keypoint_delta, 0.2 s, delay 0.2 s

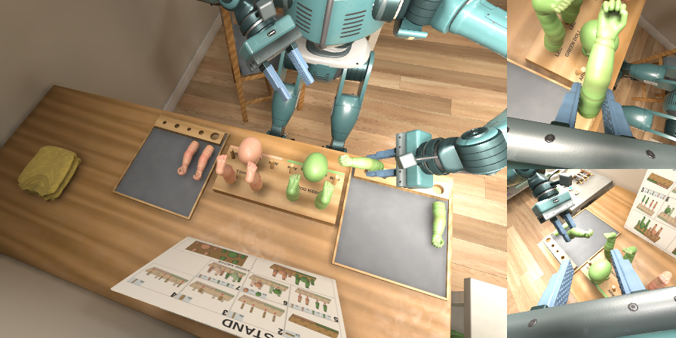R 53 407 381, 52 57 -64, -78 1 -63, 50. L 233 569 276, -52 80 30, 10 -29 95, 28. Base. Camera 755, -8 90 44, 100 8 0

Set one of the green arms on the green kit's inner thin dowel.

R500500500 L462483498499492504493474560
